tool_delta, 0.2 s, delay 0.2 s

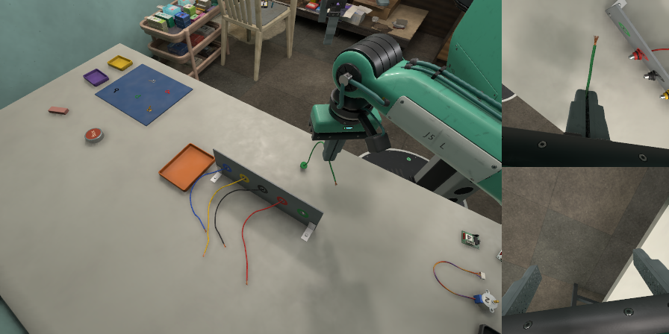R 201 364 716, 0 100 0, -3 0 -100, 110. L 160 429 326, -1 100 0, -100 -1 -4, 2. Camera 589, -1 82 57, 100 1 0

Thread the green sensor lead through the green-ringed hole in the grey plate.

R500500500500500500500 L588469494500501557498
